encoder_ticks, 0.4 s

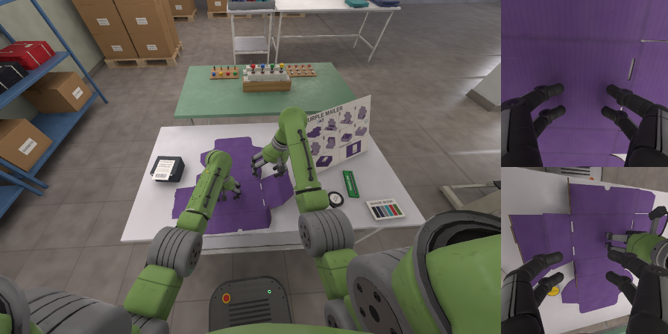R joints -2 -13 89 36 72 -143 -26, 512 -123 186, 0 24 -97, 0 97 24, 63, tips 18 -38 140, 18 41 142, -18 41 142, -18 -41 142. L joints -18 -6 71 24 35 -108 -37, 515 51 21, 0 0 -100, 0 100 0, 60, tips 19 38 140, 18 -37 140, -18 -37 139, -18 35 139. Torso joints 714. Base. Head -7 53. Camera 107 -12 772, 59 -7 -80, -12 -99 0
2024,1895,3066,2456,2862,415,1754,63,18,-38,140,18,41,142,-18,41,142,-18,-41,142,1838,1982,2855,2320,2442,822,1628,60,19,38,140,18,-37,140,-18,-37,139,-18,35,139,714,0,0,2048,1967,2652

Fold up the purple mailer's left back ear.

1866,1948,2952,2473,2670,500,1800,76,18,-46,147,18,46,147,-18,46,147,-18,-46,147,1958,2095,2789,2285,2491,816,1510,51,19,35,134,18,-32,130,-18,-32,131,-18,32,131,714,0,0,2048,1968,2652
